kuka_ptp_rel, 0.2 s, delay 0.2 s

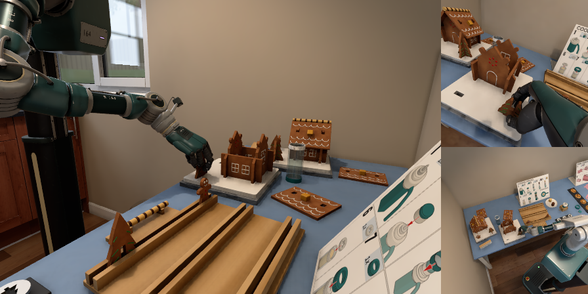R joints 22 42 -64 109 -2 -59 100, 473 -75 63, 15 33 -93, 95 -32 3, 21, tips 15 29 124, 24 65 125, 6 65 125, -10 40 66, -21 39 60. Torso joints 843. Base. Camera 622 -772 308, -12 96 -25, 99 13 2

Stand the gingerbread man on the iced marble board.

PTP_REL {A1 0.22, A2 3.27, A3 1.76, A4 4.55, A5 2.61, A6 -1.50, A7 -0.52}
GRIP(21.2)
